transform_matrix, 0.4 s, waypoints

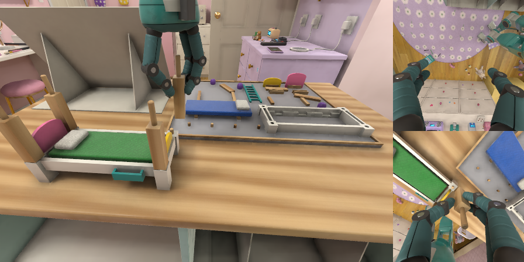R 402 -250 947, 1 -1 -100, -8 -100 1, 14, tips 0 -15 145, 12 15 146, -12 16 146. L 301 389 1097, 0 0 -100, -76 -65 0, 112, tips 0 66 145, 12 -64 147, -12 -64 147. Base. Head -46 35. Camera 170 -63 1058, 57 -59 -57, -72 -70 0
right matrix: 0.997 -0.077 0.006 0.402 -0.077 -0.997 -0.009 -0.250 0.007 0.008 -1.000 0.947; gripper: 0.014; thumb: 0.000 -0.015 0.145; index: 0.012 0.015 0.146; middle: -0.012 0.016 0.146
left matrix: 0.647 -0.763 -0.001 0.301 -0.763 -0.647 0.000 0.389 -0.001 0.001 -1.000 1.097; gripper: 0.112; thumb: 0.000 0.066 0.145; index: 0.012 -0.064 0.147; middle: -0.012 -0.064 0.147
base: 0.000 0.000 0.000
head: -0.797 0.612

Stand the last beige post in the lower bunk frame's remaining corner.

right matrix: 0.997 -0.072 0.011 0.409 -0.072 -0.997 -0.007 -0.227 0.011 0.006 -1.000 0.933; gripper: 0.001; thumb: 0.000 -0.001 0.139; index: 0.012 0.005 0.142; middle: -0.012 0.005 0.142
left matrix: 0.647 -0.763 0.003 0.300 -0.763 -0.647 0.000 0.389 0.002 -0.003 -1.000 1.097; gripper: 0.113; index: 0.012 -0.065 0.147; middle: -0.012 -0.065 0.147
